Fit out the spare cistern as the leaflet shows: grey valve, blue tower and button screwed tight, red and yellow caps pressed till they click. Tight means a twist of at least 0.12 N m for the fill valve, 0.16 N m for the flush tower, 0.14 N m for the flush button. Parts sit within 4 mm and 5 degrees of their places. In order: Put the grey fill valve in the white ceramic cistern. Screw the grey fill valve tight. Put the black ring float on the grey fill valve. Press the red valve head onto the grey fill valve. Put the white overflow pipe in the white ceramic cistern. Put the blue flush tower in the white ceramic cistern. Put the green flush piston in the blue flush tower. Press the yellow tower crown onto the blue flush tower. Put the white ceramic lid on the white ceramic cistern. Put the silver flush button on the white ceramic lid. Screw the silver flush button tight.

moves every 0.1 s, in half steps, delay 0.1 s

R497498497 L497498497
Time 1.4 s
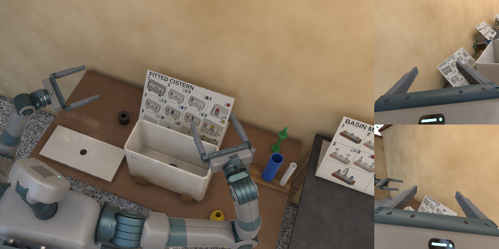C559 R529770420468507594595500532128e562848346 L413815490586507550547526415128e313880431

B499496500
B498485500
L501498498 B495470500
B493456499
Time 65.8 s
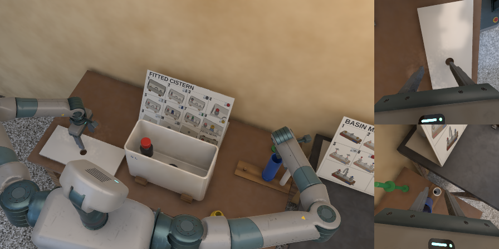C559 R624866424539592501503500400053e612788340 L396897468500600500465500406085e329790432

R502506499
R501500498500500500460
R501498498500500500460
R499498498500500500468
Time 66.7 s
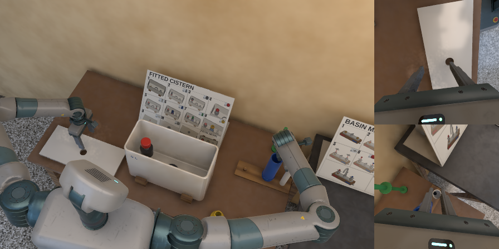C559 R625870424539592501503500400024e611789340 L396897468500600500465500406085e329790432

R498404501500484500500
R498380501500470500500
R497364503500456500500
R497356503500450500500
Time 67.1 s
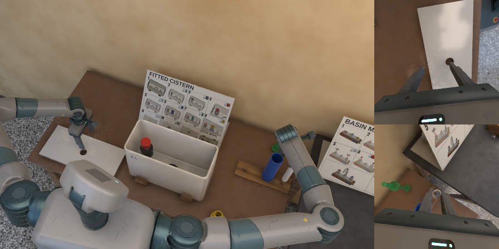C559 R625856424539592505512500401024e613785338 L396897468500600500465500406085e329791432

R497354503500448500500
R496354505500448500500
R495354505500448500500
R493354504500448500500
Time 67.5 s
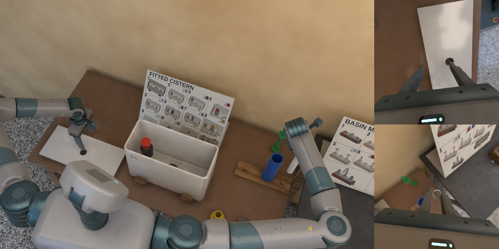C559 R625834425536592515539500408024e614778331 L396897468500600500465500406085e329791432

R487354502500448500500
R479354502500448500500e500468494
R464358502500448500500e499468502
R448362502500448500500e499468512
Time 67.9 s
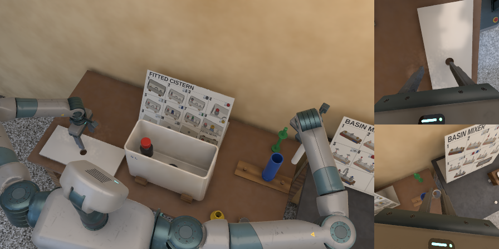C559 R623812426530592524563500422024e614773328 L396897468500600500465500406085e329791432

R429374503500448500500e498472522
R410384503500448500500e497470526
R391402502500448500500e497476532
R377418502500448500500e496478536
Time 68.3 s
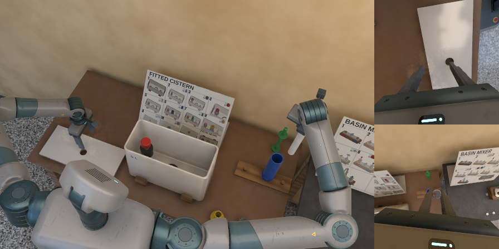C559 R612792426522592532582500443024e614769330 L396897468500600500465500406085e329790432

R365438501500446500500e495484538
R358454501500446500500e495486540
R352470500499448502500e492484541
R349482498499448502500
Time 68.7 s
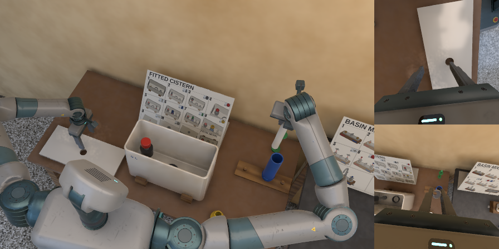C559 R592783427513592537595499469024e613765335 L396897468500600500465500406085e330790432

R347492498499448502500
R347496498499446502500
R347500498499446502500
R347504498499446502500
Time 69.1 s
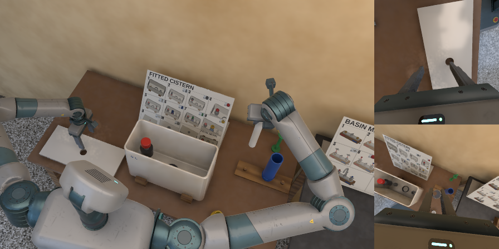C559 R569781427502592539600499496024e612763341 L396897468500600500465500406085e329791432

R347514498499448502500
R349524496499448502500
R354538496499448502500
R360552495499448502500e478514571
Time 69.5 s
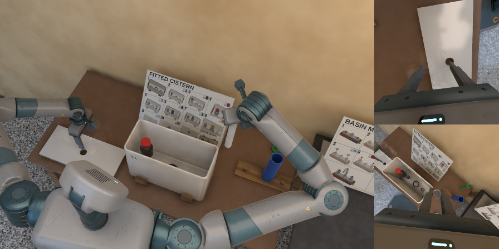C559 R546783427491592538597499524024e609762352 L396897468500600500465500406085e329791432

R373572495499446502500e481526561
R385590494499446502500
R404608493499446502500
R423620493499448502500
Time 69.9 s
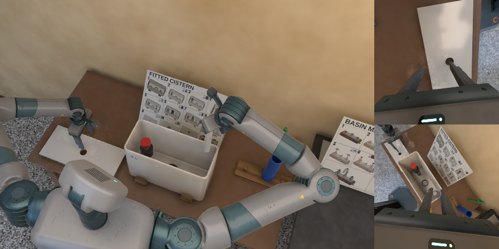C559 R526794426481592533586499551024e606765362 L396897468500600500465500406085e329790432

R442630492499448502500
R459636492501448502500
R473638492501448502500e502578484
R484640491502448501500e502574480
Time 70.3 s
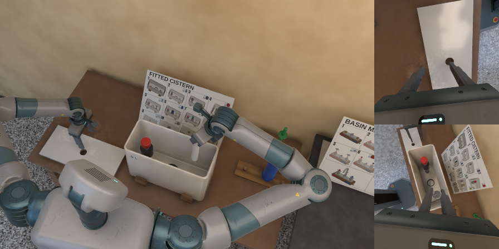C559 R517815426472592526569500573024e605776365 L396897468500600500465500406085e329790432

R492638491500448500500e502568480
R495634490500450500500e499564483
R498616493500458500500
R498590493502468501500
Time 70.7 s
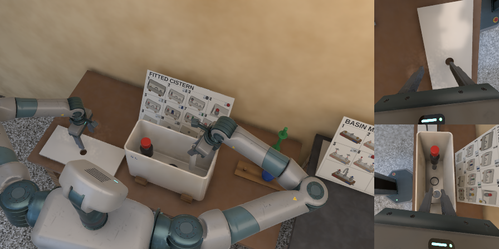C559 R516836425465592517546501589024e605787362 L396897468500600500465500406085e329790432

R499554496502480501500
R499526496
hold
hold
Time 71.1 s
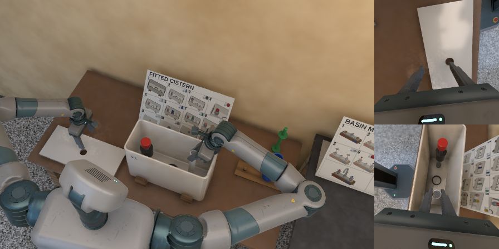C559 R516846424463592514536500593024e605793360 L396897468500600500465500406085e329790432

hold
hold
R501520498501500498500
R501540498
R501554498
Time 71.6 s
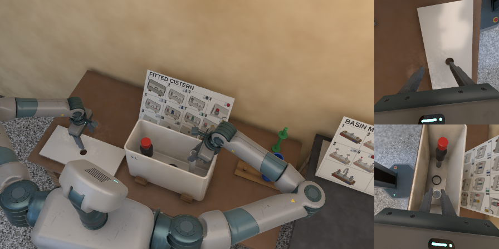C559 R516847424463592514535500594024e605793360 L396897468500600500465500406085e329790432

R501554498501500498500
R501548498
R499540498
R499536498
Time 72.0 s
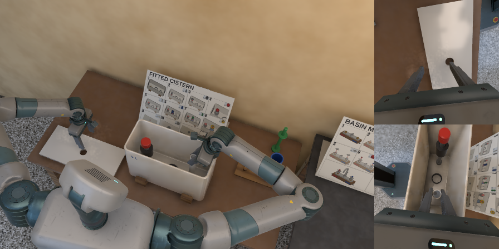C559 R516856424464592514535500594024e605797359 L396897468500600500465500406085e329790432

R499532498
R501532498
R501532498
R501530498
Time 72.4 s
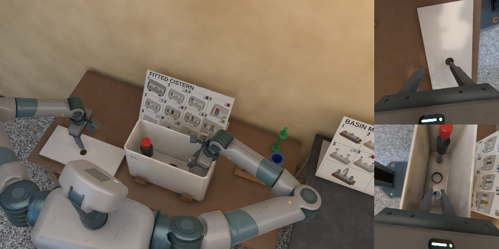C559 R516861424464592514535500594024e604800359 L396897468500600500465500406085e329790432

R501528498
hold
hold
R501504498
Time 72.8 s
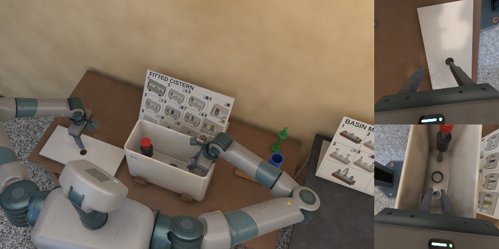C559 R516865424464592514535500594024e604802358 L396897468500600500465500406085e329790432

hold
hold
R501498498
hold
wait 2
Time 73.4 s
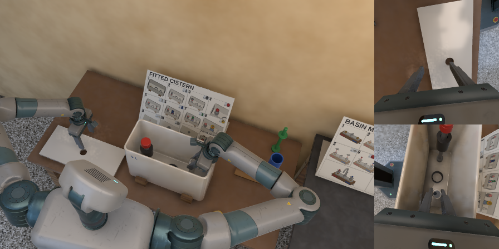C559 R516865424464592514535500594024e604802358 L396897468500600500465500406085e329791432

hold
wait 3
R501498498500500500515
hold
hold
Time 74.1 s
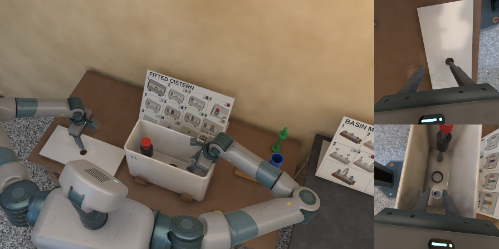C559 R516865424464592514535500594039e604802358 L396897468500600500465500406085e329790432

hold
R501494498
R508474494
R517450490501500496505
R526416491506498487500
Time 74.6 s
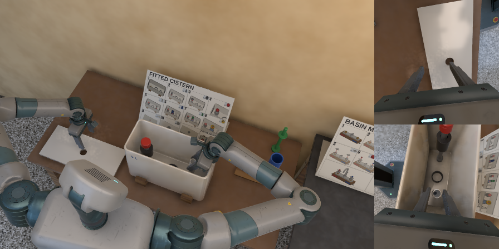C559 R517864424464592514535500594042e604801358 L396897468500600500465500406085e329790432

R529392492513494477506
R534376497518492466500
R543374504522490459505
R560384509522490452500
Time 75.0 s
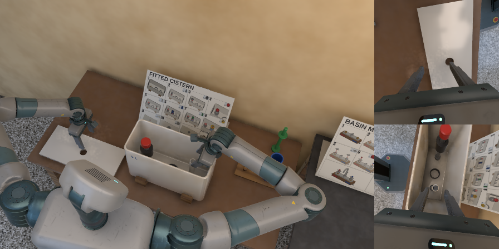C559 R522848423475595520532489594056e606794358 L396897468500600500465500406085e329790432

R578400512521490450504
R596426513519492449500e504446507
R612452515516492451506e513458485
R627476513513492456500
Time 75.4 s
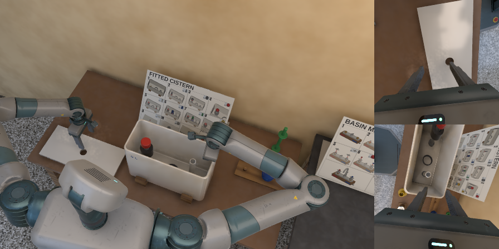C559 R533833425498595530522471593066e606785362 L396897468500600500465500406085e329790432

R637494514507490462507
R646506514501488469500
R652516514497484474506
R654520515496484478500
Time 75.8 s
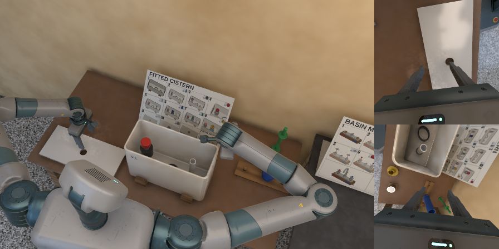C559 R554832428515593534510464593079e609781354 L396897468500600500465500406085e329791432

R654524513493484481503
R653526510484484489500
R649530509476482497500
R648532507467482505500
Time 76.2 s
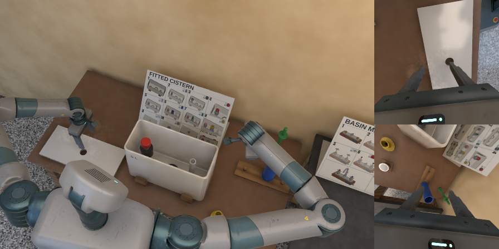C559 R578836431520593530499469595081e612780341 L396897468500600500465500406085e329791432

R642538505463480514500e499494510
R630550504461480520500
R608560502464482523500
R571564497471484521500
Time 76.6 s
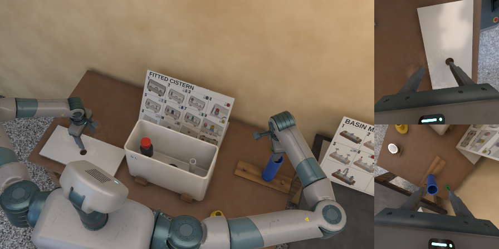C559 R600843432510599512490489599081e613780340 L396897468500600500465500406085e329791432

R537562496479488517500
R512542495487492511500
hold
R499506498
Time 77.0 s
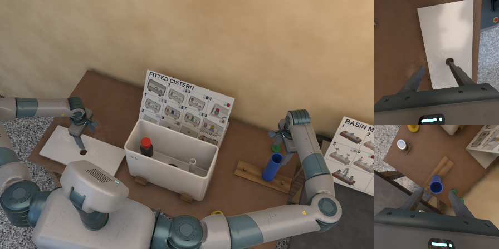C559 R607852432500600501484499599081e611782346 L396897468500600500465500406085e329791432

hold
hold
hold
R496516499
R496534499
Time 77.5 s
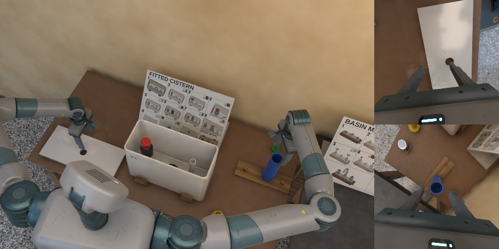C559 R607852432500600500484500599081e611783346 L396897468500600500465500406085e329791432

R497556497
R497568497
R497574497
R497572497
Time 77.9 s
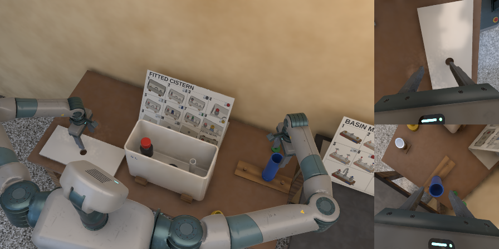C559 R607859432500600500484500599081e611785347 L396897468500600500465500406085e329791432

R498564499
R498550499
R499534498
hold
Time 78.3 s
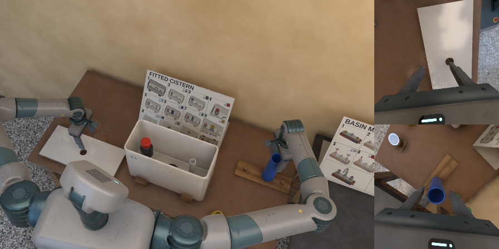C559 R607870432500600500484500599081e610789347 L396897468500600500465500406085e329791432

hold
R499498498500502500469
hold
hold
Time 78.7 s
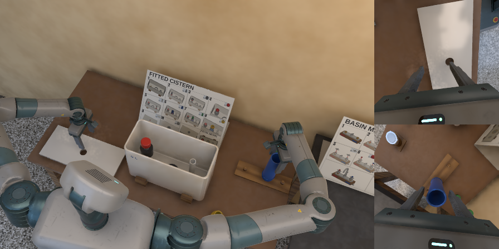C559 R607873432500600500484500599067e610790348 L396897468500600500465500406085e329791432

hold
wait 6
R497470497
R495440496500496500500
R483404487500488500500
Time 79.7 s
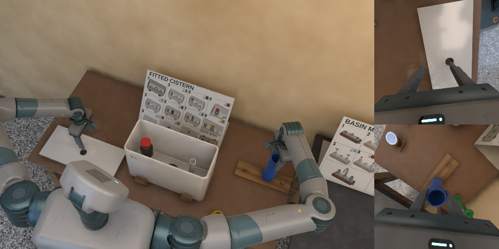C559 R607872432500600500484500599053e610789347 L396897468500600500465500406085e329791432

R469380477500478500500
R455364468500470500500
R448358462500466500500
R443358461500466500500e507456477
